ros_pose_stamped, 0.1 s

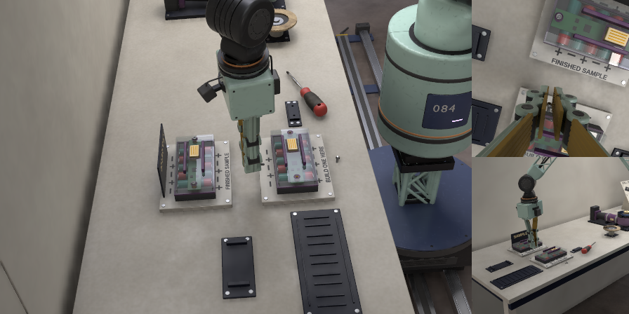R 504 -542 81, -4 1 -100, -98 -17 4, 8. Camera 1418 -556 933, -74 -1 -68, 4 100 -6
pose: {position: {x: 0.5040, y: -0.5416, z: 0.0814}, orientation: {x: 0.764, y: -0.645, z: -0.019, w: 0.009}}
gripper: {position: 0.0078}

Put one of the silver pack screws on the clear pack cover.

pose: {position: {x: 0.5093, y: -0.5298, z: 0.0924}, orientation: {x: 0.701, y: -0.706, z: -0.080, w: 0.055}}
gripper: {position: 0.0000}
